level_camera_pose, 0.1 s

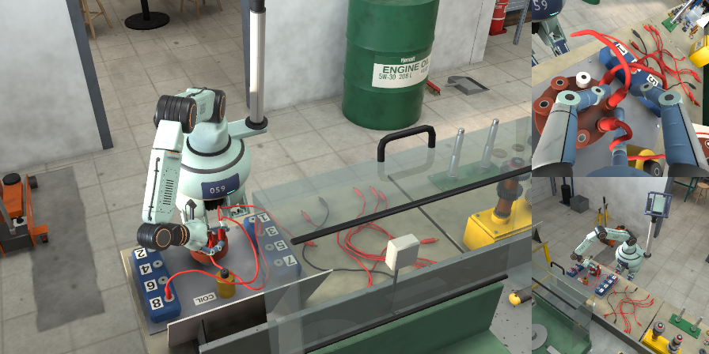R -172 1148 1232, 63 52 58, 68 0 -73, 36, tips 0 -24 147, 21 12 147, -27 13 148. Base. Camera 1280, -2 60 80, 100 3 0
R457787558563552558568500427036t500500500i500500500m500500500 B500500500

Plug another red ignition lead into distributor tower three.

R457787558556565551568500426038m496499500
